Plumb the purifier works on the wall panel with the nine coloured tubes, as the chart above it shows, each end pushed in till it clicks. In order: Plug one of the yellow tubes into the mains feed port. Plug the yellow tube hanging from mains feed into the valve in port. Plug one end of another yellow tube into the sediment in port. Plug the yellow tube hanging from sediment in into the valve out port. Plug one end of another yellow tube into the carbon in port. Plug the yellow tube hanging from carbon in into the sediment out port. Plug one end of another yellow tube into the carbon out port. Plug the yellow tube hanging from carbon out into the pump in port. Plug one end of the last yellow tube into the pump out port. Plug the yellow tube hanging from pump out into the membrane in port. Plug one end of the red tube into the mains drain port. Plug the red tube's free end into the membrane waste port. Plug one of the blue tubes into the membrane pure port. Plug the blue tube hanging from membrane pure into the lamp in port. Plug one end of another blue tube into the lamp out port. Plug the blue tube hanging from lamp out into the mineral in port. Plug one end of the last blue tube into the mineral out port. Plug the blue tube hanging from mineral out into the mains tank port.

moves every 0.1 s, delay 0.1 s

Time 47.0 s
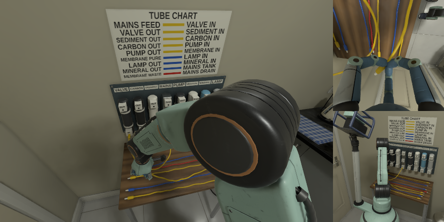C536 R473650332491599512464508407000t500488631i503503632m493505632e523528278 E492536

R515486550500531503500
R513494553501531503500
R511501555501530502500
R510506556501530503500
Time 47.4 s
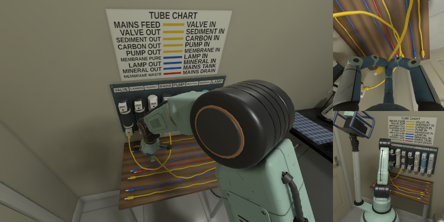C536 R479646354493599515426505433000t500488631i503503632m493505632e524533287 E492536

R508508551501528503500
R506509543502524502500
R504508532502519502500
R502506522501513501500
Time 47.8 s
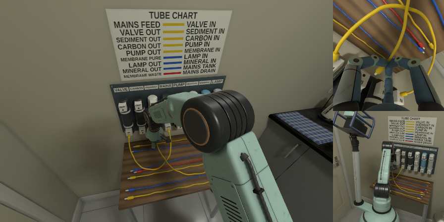C536 R482650373496598518407503464000t500488631i503503632m493505632e523543297 E492536

R501503512501506501500
R501501504501502500500
hold
hold
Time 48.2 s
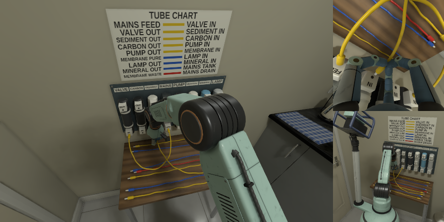C536 R483651377497598519405503470000t500488631i503503632m493505632e522545299 E492536

hold
hold
hold
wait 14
R499499504499499500500
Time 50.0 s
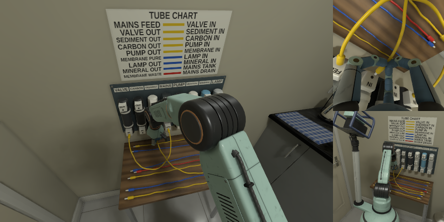C536 R483651376497598519405503470000t500488631i503503632m493505632e522545299 E492536

R499498508
R499498510
R499499508
R499499505
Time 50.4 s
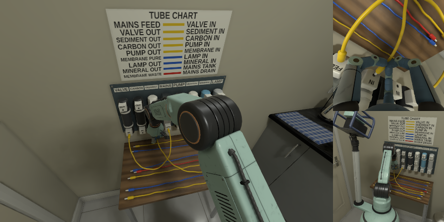C536 R482650380497598518405502469000t500488631i503503632m493505632e522547301 E492536

R499498504
R500497504t500527474
R500497503
R499498504
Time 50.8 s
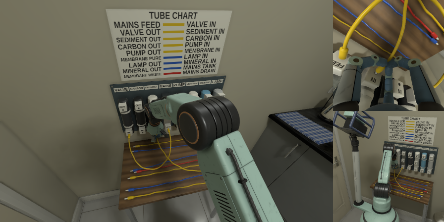C536 R482649381497598518405502469000t500489631i503503632m493505632e521548302 E492536

R499499505m529482458
R499500507
R498500509
R498500511
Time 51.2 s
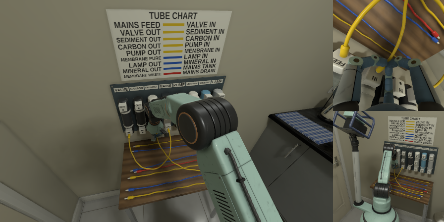C536 R482649383497598518405502469000t500489632i503503632m494505632e521549303 E492536

R498499512
R497499514
R496499516
R497500513
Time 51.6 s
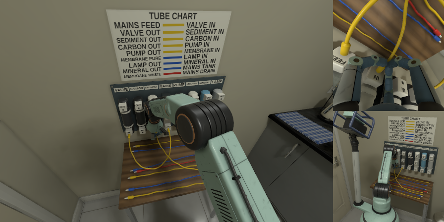C536 R481649385497598517405503470000t500489632i503503632m494505632e520551306 E492536

hold
R498500508
R499500503
R499500499
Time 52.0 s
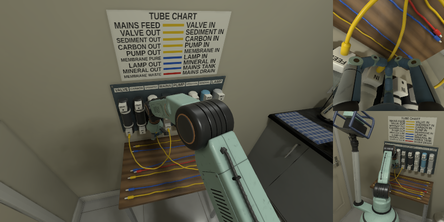C536 R481649385497598518405502470000t500489632i503503632m494505632e521550304 E492536

R500500497
R500500497
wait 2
R500500499i467480451
hold
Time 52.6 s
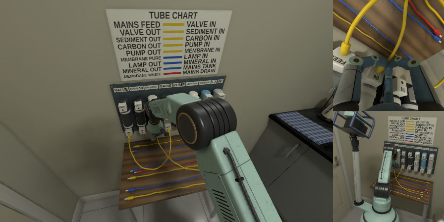C536 R481649384496598518405502469000t500488632i503503632m493504632e521549303 E492536

hold
R500500499
Rt500526476i469481455m528483460
R500500497t500516486i480487475m519489477
Rt500500497i502500495m500499495
Rt500491501i515507500m489506500
Rt500491501i518508500m489505501
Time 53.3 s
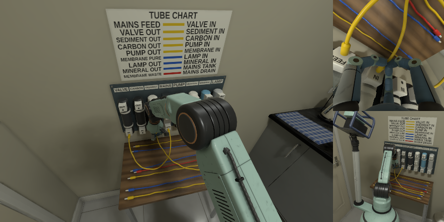C536 R482649384496598518405502469003t500486631i503504631m492506631e521549303 E492536

Rt500491502i518508502
Rt500497500i507504501
Ri501500501
Rt500502500i498499500
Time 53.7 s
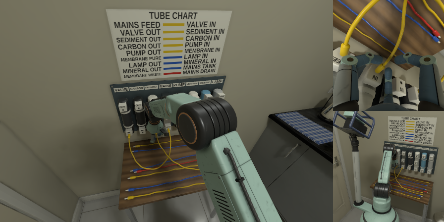C536 R482649383497598518405502469028t500477632i520512632m482510632e521549303 E492536

Ri498499500
R500500499
R500498497
R501496494
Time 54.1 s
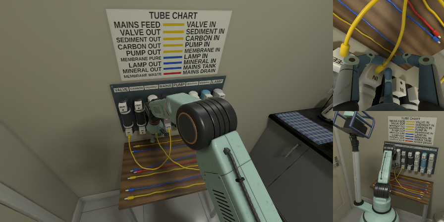C536 R482649383497598518405502469026t500479633i518511632m482510632e521548302 E492536

R503493489
R506490482
R512487474500502500500
R521486469500505500500
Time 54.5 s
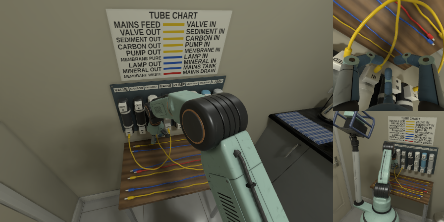C536 R485645375497598519404502470026t500479633i518511632m482510632e524541296 E492536

R533487468500510501500
R544491473500515501500
R554495481499520501500
R560500489499523501500
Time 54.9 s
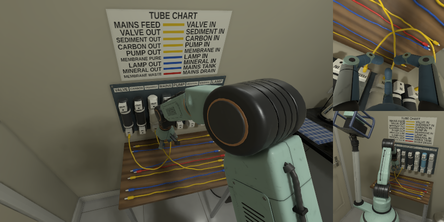C536 R503640364499598520400501491026t500479633i518511632m482510632e534530286 E492536

R563505496500524501500
R563510501500524501500
R562515503499525500500
R561519504500525500500
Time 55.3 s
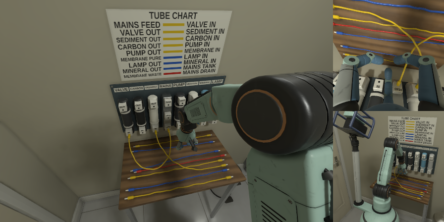C536 R530644364504598519404498528026t500479633i518511632m482510632e542528285 E492536

R561523504500525500500
R560524504500524501500
R559526503500524501500
R558528502501524500500
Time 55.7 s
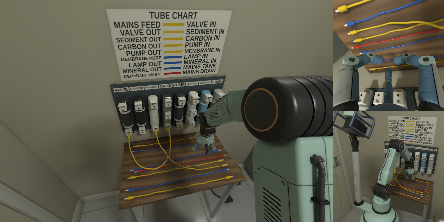C536 R557655365508598516421497561026t500479633i518511632m482510632e551532292 E492536

R557530500501524500500
R554530498500522501500
R548527497500518500500
R538521496501513500500
